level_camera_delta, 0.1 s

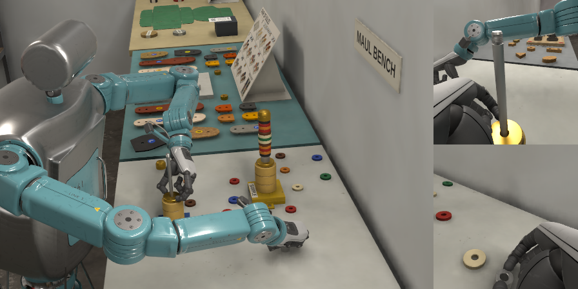R 119 895 1279, -13 87 48, 96 -2 28, 8, tips 18 29 107, 18 62 108, 6 44 64. L -162 806 1383, -44 79 -43, -69 2 72, 24, tips 16 -20 107, 17 -73 108, 6 -45 63. Base. Camera 902, -2 43 90, 100 5 0

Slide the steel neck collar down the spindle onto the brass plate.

R500498501500500500492t501508496i502490495m500501498 L500501500500500500485t500494499i501506498m500500500
